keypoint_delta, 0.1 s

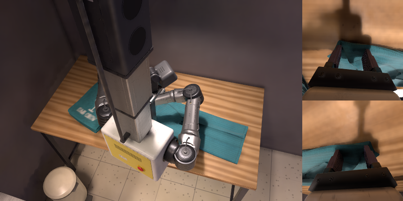R -139 1425 931, 3 100 -2, -89 3 45, 58. L -43 1425 1124, 2 100 -2, 89 -3 -45, 57. Base. Camera 1450, -5 79 61, 100 6 0

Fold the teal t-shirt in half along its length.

R500503500 L500503499 B500500500
